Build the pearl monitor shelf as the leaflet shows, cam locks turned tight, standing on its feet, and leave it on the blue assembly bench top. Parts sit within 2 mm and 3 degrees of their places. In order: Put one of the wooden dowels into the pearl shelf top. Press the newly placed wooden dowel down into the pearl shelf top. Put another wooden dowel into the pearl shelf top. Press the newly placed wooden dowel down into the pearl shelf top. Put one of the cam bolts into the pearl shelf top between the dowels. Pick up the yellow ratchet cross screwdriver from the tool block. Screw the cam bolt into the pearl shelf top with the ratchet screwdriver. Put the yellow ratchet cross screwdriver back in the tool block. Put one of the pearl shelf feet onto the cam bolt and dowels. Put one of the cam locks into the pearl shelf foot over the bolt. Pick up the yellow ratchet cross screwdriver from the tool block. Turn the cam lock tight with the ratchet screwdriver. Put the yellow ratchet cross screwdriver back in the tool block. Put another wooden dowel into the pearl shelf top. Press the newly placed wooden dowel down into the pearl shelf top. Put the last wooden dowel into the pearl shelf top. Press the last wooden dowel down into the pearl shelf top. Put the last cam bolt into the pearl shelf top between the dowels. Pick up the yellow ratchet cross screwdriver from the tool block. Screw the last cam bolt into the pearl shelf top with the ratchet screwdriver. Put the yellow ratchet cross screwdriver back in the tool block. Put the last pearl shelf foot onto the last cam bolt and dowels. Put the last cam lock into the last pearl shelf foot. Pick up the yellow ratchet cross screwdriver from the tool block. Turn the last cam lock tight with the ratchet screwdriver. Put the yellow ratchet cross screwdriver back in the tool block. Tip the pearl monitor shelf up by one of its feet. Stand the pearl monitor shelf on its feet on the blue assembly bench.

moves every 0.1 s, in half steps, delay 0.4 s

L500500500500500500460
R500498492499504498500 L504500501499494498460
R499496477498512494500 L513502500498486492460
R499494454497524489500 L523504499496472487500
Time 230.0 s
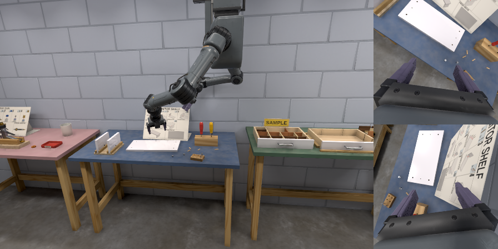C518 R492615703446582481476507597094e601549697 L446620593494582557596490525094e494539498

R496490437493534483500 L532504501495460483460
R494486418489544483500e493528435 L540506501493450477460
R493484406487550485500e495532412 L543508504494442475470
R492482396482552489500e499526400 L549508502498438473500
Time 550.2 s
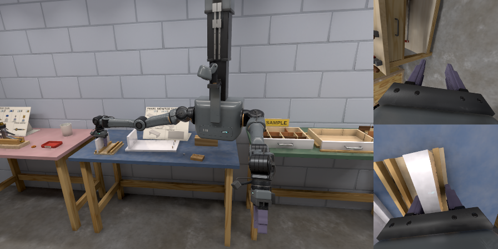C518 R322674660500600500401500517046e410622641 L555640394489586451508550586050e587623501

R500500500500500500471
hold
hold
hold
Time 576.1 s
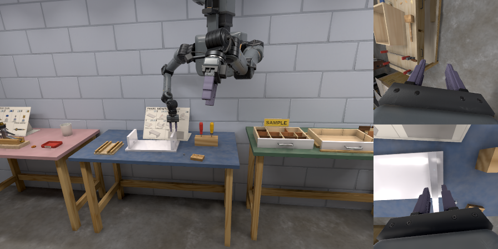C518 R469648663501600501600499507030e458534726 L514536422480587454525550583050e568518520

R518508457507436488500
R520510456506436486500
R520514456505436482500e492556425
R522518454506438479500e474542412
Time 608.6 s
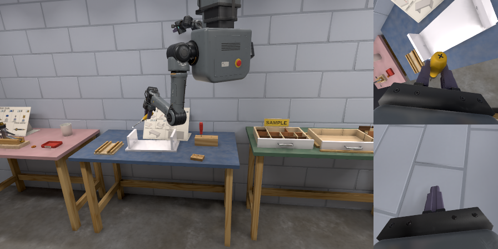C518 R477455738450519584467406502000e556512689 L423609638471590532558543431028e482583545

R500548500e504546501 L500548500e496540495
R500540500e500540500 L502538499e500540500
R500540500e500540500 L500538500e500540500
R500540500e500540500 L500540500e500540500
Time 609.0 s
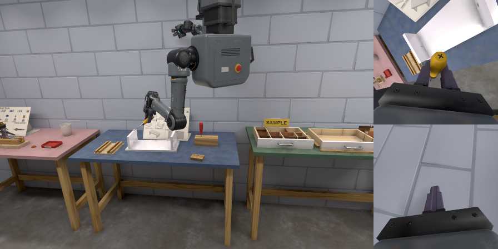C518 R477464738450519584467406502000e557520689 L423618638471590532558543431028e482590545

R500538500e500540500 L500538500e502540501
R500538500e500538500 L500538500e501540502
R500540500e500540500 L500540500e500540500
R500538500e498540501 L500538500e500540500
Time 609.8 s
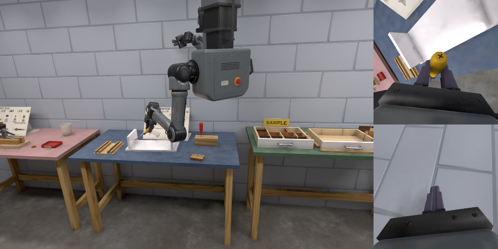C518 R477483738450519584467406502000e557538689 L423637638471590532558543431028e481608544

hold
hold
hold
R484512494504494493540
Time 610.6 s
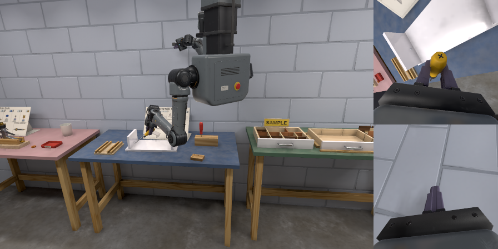C518 R477487738449519584466406501000e556544689 L423641638471590532558543431028e482615545

R412570457523464458533
R415576454522462456500
R418580449522460456500
R423582446523458458500
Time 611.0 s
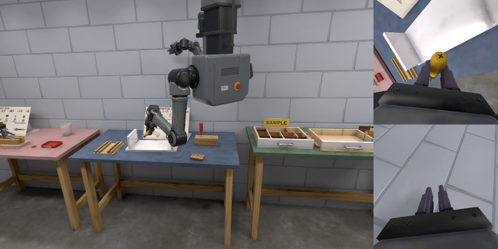C518 R462497732440523577447417484025e556545688 L423641638471590532558543431028e482615545

R429586444525456457500e486490494
R434588440525454457500e483486493 L501498504502492493500
R442588438525454459500e480488489 L502496506502482487500
R452590437525452459500 L503494511504468478500
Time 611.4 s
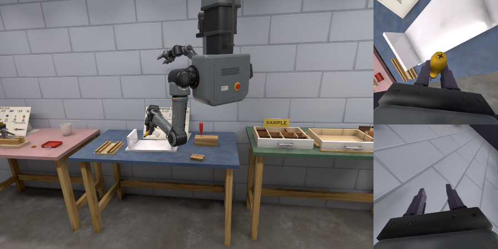C518 R444514721429533562433443453051e553543687 L423641638471590532558543431028e482615545

R460594437523450460500 L505492515504456472500
R468594436521448460500 L506494521504450465500
R479594437522446462500 L505500524504444463500
R490596438521446465500 L504504528500440465500
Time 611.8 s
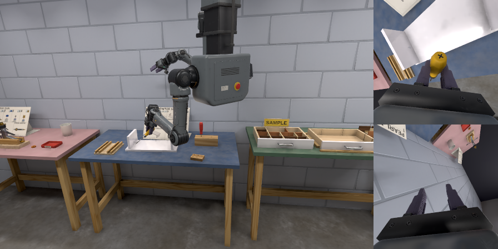C518 R430534708423547544441477423051e549540685 L423641639474592531567540438028e484615549

R501600439519444465500 L505510530495440464500
R509602441517442468500 L505516532495440464500
R521602446516442468500 L505520532494440466500
R532606447514440469500 L507528531490440467500
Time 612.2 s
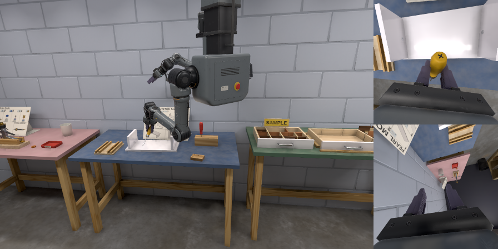C518 R424555694426564523474505403051e544539682 L424640644489596526594519472028e487614562

R539604451510440472500 L506532534486440469500
R550606458509442474500 L506538534485440469500
R556604462506442477500 L505542532483440470500e469474549
R561604467503444480500e499516496 L507548529479440471500e462466555
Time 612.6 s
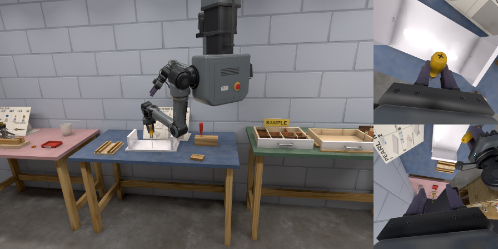C518 R427578681439579502521519404051e540541679 L426644651505598519598491518028e483611574

R563602473501446483500e502504499 L503550530477442473500e463456565
R568600482499448484500e501494504 L502552529475442474500e460444575
R569598486496450487500e498490501 L503550524472442475500e457432580
R569598492495454489500e496502495 L503546518472448477500e450424571
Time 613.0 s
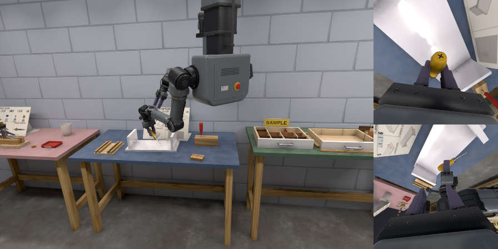C518 R438601672458589483564516425051e539545677 L427654658522597513574475562028e477606585

R567598494493456492500e492520486 L504540513475456480500e442420557
R563592496492460494500 L505530509480468487500e443430538
R556582498492464494500 L504518507487480491500e444440523
R542562502494474495500 Le464462511
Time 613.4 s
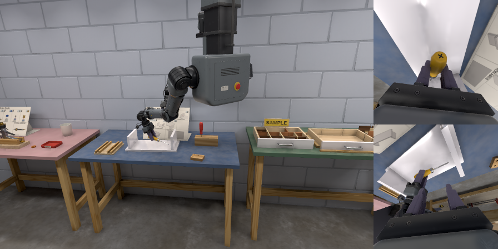C518 R453624668478593469589507456051e539545677 L428665664537593507534479592028e468594601

R525540501498484499500
R513520502500492500500 L502500501500500500500
hold
R500500500500500500500 L500500500
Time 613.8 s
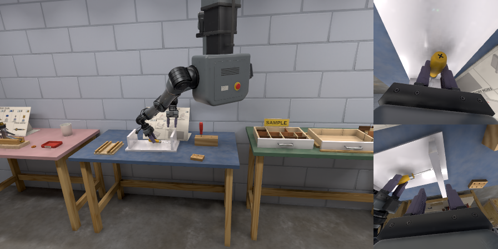C518 R466643667493591459599500483051e536551673 L429671666545589504512490599028e456578610

hold
R500500500
hold
L499500498
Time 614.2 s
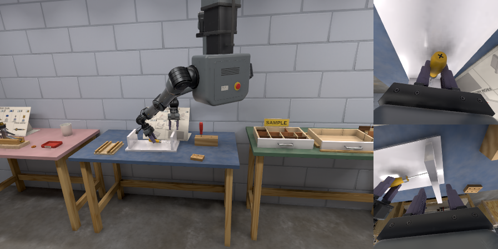C518 R468647667495591458599500489051e535553671 L429671666544589504512490599028e454576611

hold
hold
hold
R500516494 L506498500498500494500e476478503
R500532485 L515492502499500490500e457458504
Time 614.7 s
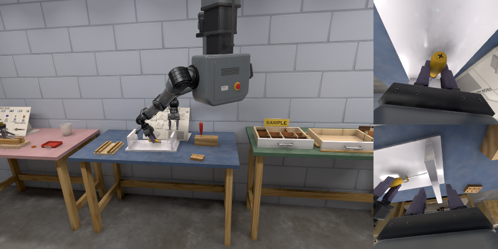C518 R468647667495591458599500489051e535553671 L429671666544589504512490599028e454577611

R498544478 L509490503e470468503
R498546478499500498500
R501540483 L502500499499500498500
R498526488
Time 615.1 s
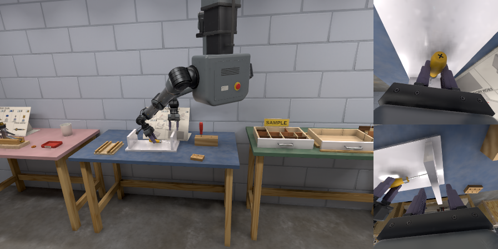C518 R469650666495591458599500488051e535554670 L430671666547588503512490599028e452575611

R497512497
hold
hold
R500500500500500500460
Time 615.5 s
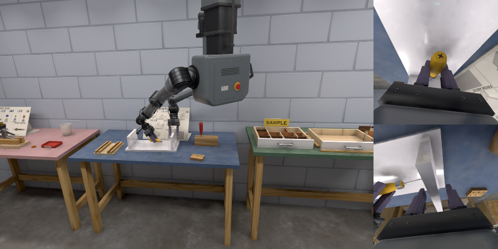C518 R468658662496591458599499488051e531559664 L431670666549587503512490599028e449571611

R500500500500500500460
R500500500500500500460
hold
R500500500500500500465
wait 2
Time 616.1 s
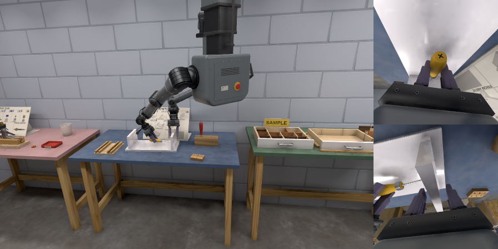C518 R468659662496591458599499488050e531560662 L431670666549587503512490599028e448571611

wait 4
L504500499
L508502500e513508502
L509502502e520514504
L510502499e518512503
